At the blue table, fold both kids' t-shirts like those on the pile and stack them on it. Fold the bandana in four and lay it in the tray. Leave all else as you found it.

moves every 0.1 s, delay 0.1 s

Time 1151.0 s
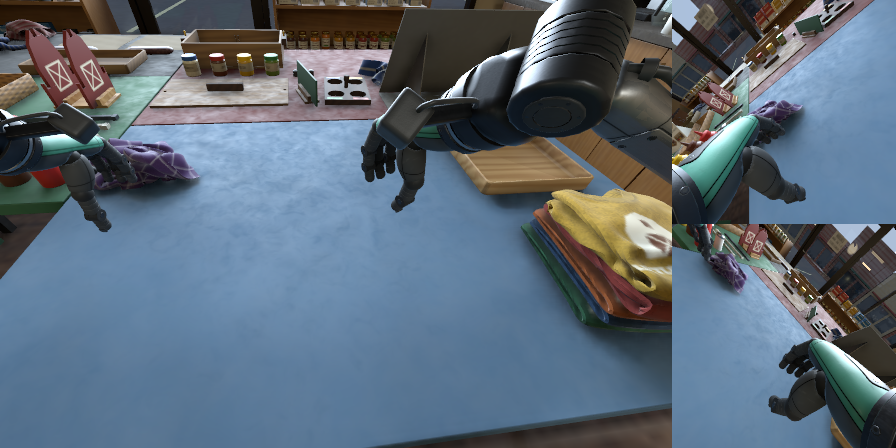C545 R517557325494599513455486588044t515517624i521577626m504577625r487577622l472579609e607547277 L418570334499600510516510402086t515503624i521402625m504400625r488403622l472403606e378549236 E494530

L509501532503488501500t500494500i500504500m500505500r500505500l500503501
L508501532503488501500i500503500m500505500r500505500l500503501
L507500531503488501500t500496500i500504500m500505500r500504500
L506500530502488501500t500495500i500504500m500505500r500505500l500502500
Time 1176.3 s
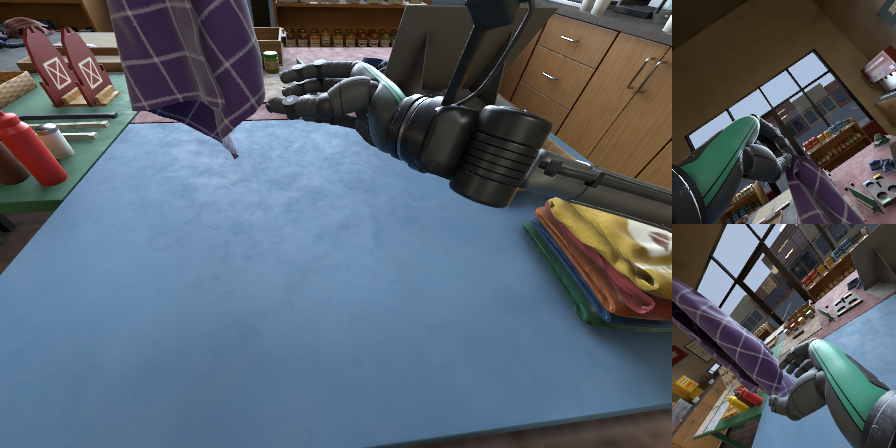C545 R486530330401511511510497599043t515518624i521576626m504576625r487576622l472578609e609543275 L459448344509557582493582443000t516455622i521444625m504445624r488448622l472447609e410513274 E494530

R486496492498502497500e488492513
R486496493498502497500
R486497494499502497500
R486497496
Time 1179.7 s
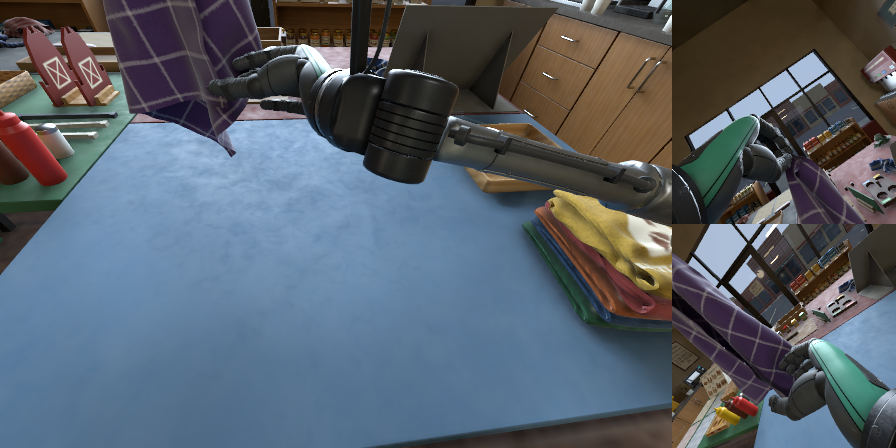C545 R471529334404517521521500598043t515518624i521576626m504576625r487576622l472578609e593541288 L459447344509557582493582443000t516455622i521444625m504445624r488448622l472447609e410513274 E494530

R496500499500507500500
R494500499500510500500e480508509
R493499499500513500500e472514511
R491500499500515500500e465518512
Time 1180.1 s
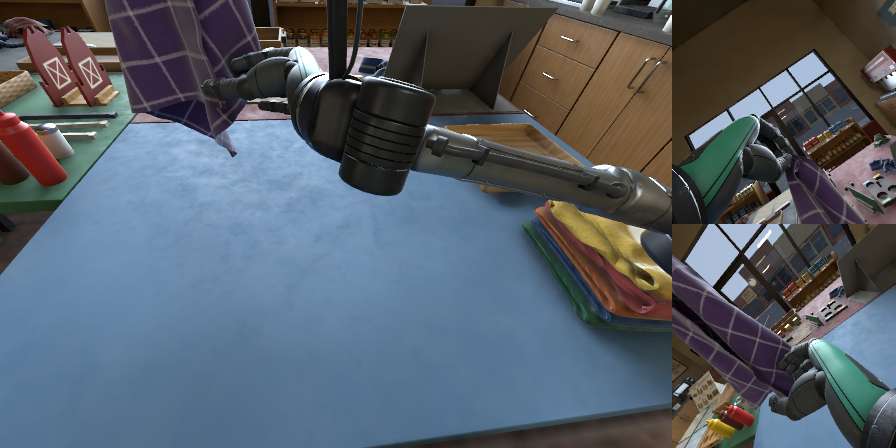C545 R469529334407517532532499595043t515518624i521576626m504576625r487576622l472578609e589543291 L459447344509557582493582443000t516455622i521444625m504445624r488448622l472447609e410513274 E494530

R491500499500516500500e461519511
R491500499500516501500e461518508
R492500499500514501500e463515505
R493500499500511500500e470509503
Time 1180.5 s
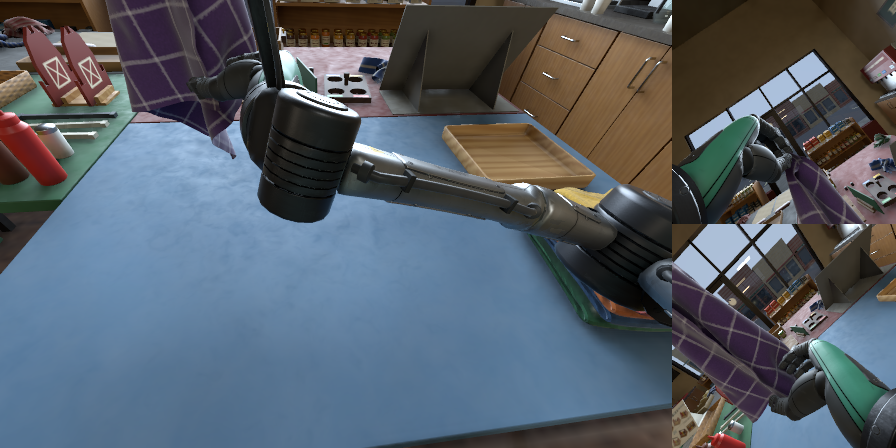C545 R466529335416517552552500585043t515518624i521576626m504576625r487576622l472578609e574550295 L459448344509557581493582443000t516455622i521444625m504445624r488448622l472447609e410513274 E494530

R495501499500508500500e479503503
R497500500500505500500
hold
hold
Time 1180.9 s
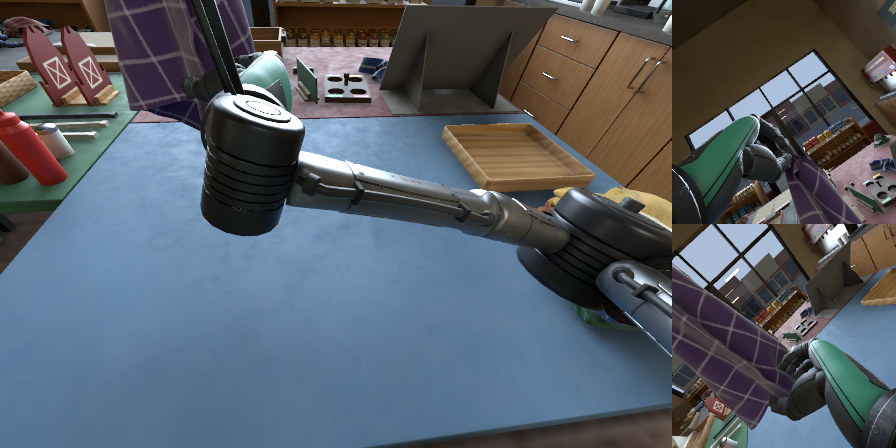C545 R465529335422517560561500579043t515518624i521576626m504576625r487576622l472578609e565552296 L459448344509557581493582443000t516455622i521444625m504445624r488448622l472447609e410513274 E494530

hold
hold
hold
hold
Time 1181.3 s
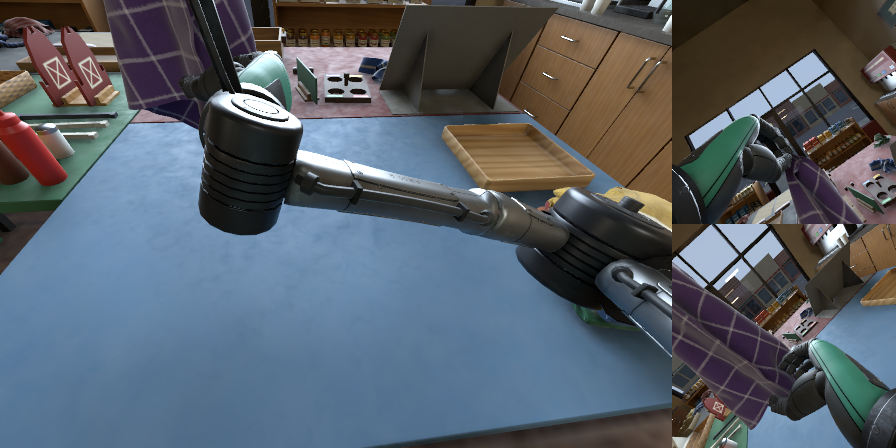C545 R465529335422517560561500579043t515518624i521576626m504576625r487576622l472578609e564552296 L459447344509557582493582443000t516455622i521444625m504445624r488448622l472447609e410513274 E494530

hold
hold
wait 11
R500500499t500503500i500497500m500497500r500497500l500498500
R500500498m500499500r500494500l500494500
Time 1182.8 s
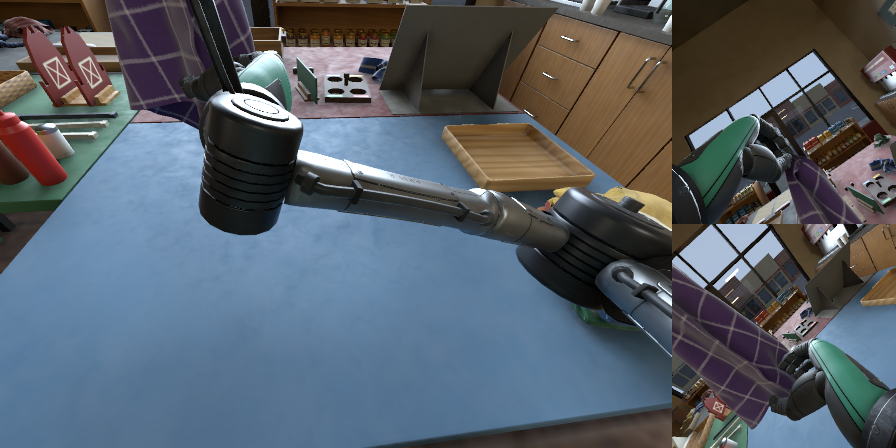C545 R465529335422517560561500579042t515518624i521576626m504576625r487576622l472578609e564552296 L459447344509557582493582443000t516455622i521444625m504445624r488448622l472447609e410513274 E494530

R500499498t500509499i500495499m500498499r500494500l500494500
R500499498t500503500i500495500m500496500l500497500
R500499498t500504500i500495500m500495500r500497500l500497500
R499500497t500502500i500496500r500495500l500495500
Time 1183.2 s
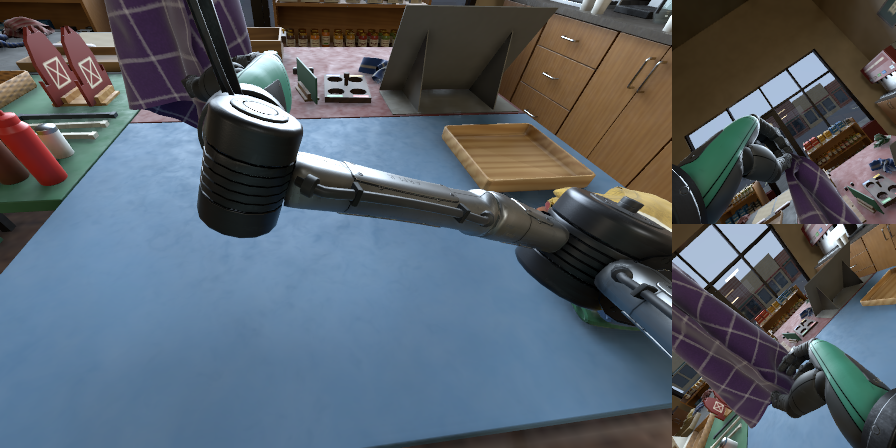C545 R465529334422517560561500579032t515524624i521570625m504572625r487570622l472572609e564552296 L459447344509557582493582443000t516455622i521444625m504445624r488448622l472447609e410513274 E494530

Rt500503500i500496500m500495500r500496500
R500499498t500503500i500495500m500495500r500495500l501494500
R500499498t500503500m500495500
R500499497t500504500i500495500m500495500r500495500l500495500
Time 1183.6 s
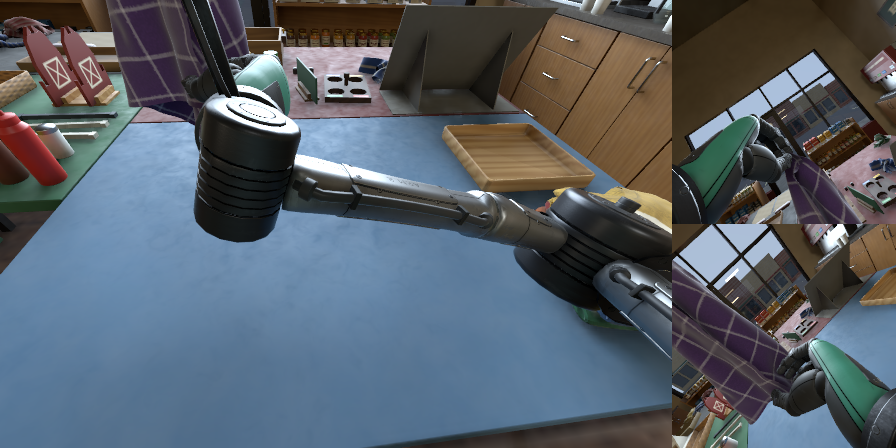C545 R464529334422517560561500579023t515527624i521564625m504566625r487564622l472566609e564552296 L459447344509557582493582443000t516455622i521444625m504445624r488448622l472447609e410513274 E494530

Ri500496500m500495500
R500499498t500504500i500495500m500495500r500495500l500495500
R500499498t500504500i500496500m500495500
R499500498t500504500
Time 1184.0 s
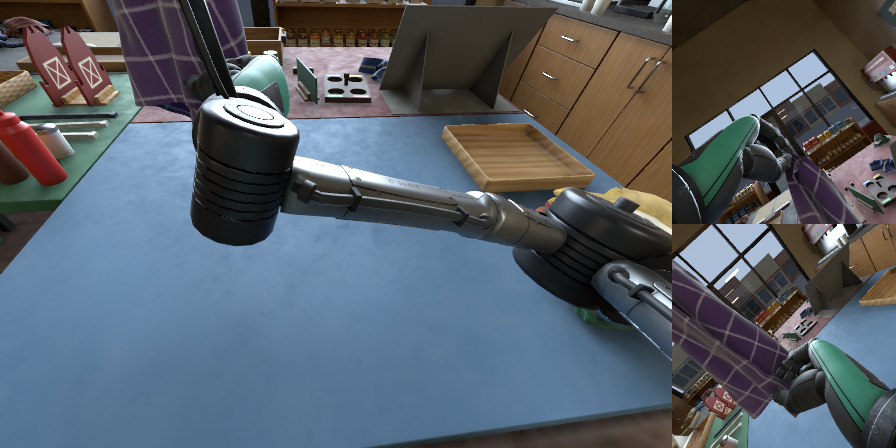C545 R464529333422517560561500579013t515531624i521559626m504560625r487559622l472561610e563552296 L459447344509557582493582443000t516455622i521444625m504445624r488448622l472447609e410513274 E494530

Rt499504500
Rt500502500i500498500r500497500l500498500
Rt500508498i499494498m500497499r500493500l500494500
R501499499t501514495i499491497m500495498l500494500
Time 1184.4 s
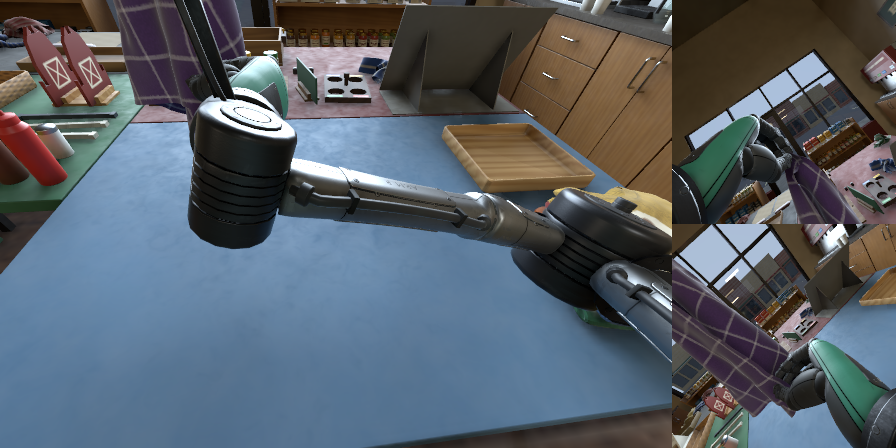C545 R464529332422517560561500579006t515535624i521556626m504557625r487556622l473558610e563553296 L459447344509557582493582443000t516455622i521444625m504445624r488448622l472447609e410513274 E494530

Rt501515494i499491497m500495498r500495500l500495500
hold
hold
Ri500492497m501498499l500499500
